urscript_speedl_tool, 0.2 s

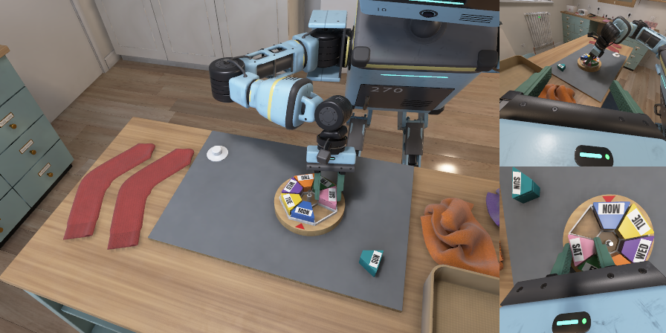R 126 731 554, -6 91 -42, -99 0 14, 41. L 530 528 593, -95 24 -20, -18 12 98, 110. Base. Camera 1600, -7 74 67, 100 9 0

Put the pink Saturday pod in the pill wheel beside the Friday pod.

speedl(in_tool([-0.008, -0.001, 0.015, 0.00, 0.00, 0.00]), a=5) # right
rq_move(171) # right
speedl(in_tool([0.000, 0.000, 0.000, 0.00, 0.00, 0.00]), a=5) # left
rq_move(0) # left
set_base([0.000, 0.000, 0.00])
